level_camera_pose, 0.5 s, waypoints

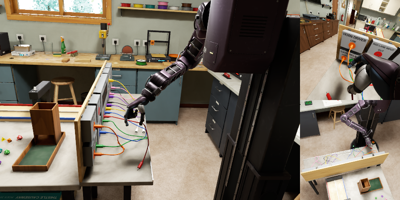R -40 427 789, 2 90 -43, -100 2 0, 26, tips -6 14 102, 17 68 106, 6 37 58, -8 35 51, -18 34 46. Base. Camera 611, 2 38 93, 100 -6 0
R490607447502590457400502500026t500500500i500500500m500500500r500500500l500500500 B500500500

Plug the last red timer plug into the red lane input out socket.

R492611456501589455406517531034t515492503m500500499r500500499
